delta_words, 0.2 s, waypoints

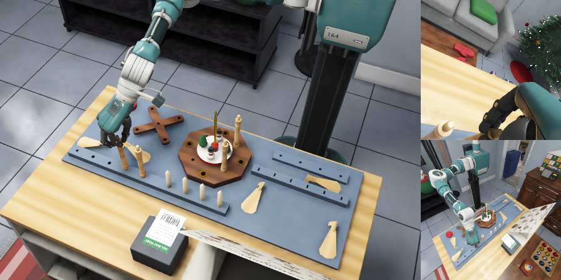R -248 977 789, -2 100 1, -70 -1 -72, 6, tips 16 35 123, 23 50 124, 6 61 125, -10 40 62, -21 40 56. Base. Camera 1948, 1 78 63, 100 -1 0

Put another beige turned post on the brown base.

R right 12 up 19 away 11 tipaway 0 close 6t500510496i499498499m500492496r500500497l501501498 B500500500
